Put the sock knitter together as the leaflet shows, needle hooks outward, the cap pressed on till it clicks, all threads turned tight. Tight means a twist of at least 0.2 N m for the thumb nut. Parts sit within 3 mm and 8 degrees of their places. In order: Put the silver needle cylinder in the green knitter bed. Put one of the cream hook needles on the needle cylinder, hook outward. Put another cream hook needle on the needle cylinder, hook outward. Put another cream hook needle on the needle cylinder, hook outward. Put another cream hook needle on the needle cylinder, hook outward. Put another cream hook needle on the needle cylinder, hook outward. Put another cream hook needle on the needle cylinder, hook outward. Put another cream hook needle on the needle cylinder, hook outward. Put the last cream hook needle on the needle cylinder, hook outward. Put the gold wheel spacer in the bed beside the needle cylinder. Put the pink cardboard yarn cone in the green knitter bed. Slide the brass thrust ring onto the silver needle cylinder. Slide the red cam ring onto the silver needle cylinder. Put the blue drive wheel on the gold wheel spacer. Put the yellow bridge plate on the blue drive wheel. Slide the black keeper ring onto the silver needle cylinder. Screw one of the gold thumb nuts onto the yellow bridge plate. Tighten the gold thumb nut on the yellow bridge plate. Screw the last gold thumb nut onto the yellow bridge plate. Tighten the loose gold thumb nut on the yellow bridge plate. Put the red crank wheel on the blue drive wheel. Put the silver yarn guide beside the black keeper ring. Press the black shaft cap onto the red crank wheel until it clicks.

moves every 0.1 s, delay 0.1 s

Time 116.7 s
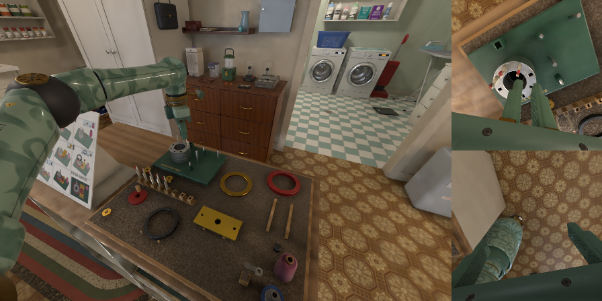C537 R610559258499600500591501459110e628524191 L461583383500600502545501411013e418526325

L489508454499478499500
L489509452499477499500
L489509452499477500500
L489509454499478500500
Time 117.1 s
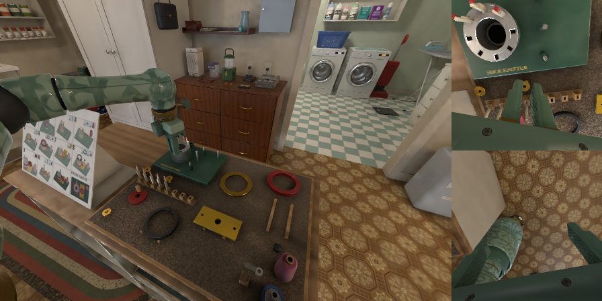C537 R610559258499600500591501459110e628524191 L456587363501600502573501431013e401525317

L490509457498479500500
L492508465498483500500
L494507477499489500500
L496505486499493500500
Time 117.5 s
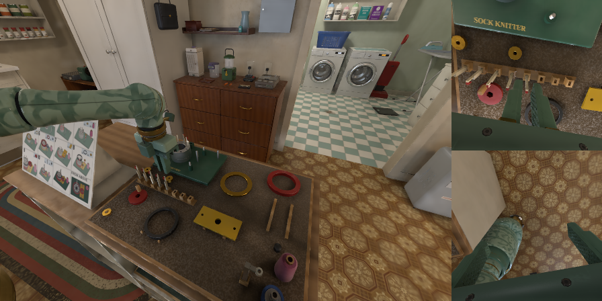C537 R610559258499600500591501459110e628524191 L452591346501600501589500454013e390527310

hold
L500500499
L500500500
hold
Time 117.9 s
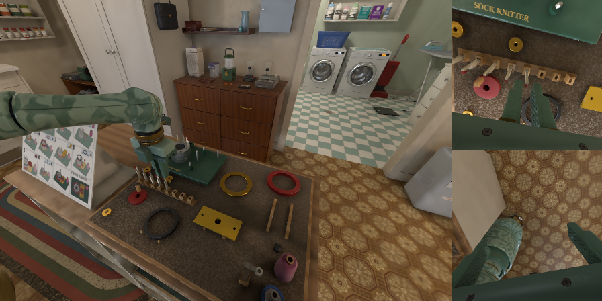C537 R610559258499600500591501459110e628524191 L451592344501600500591500458013e388528308

L500504500
L500510500
L500515500
L500516499
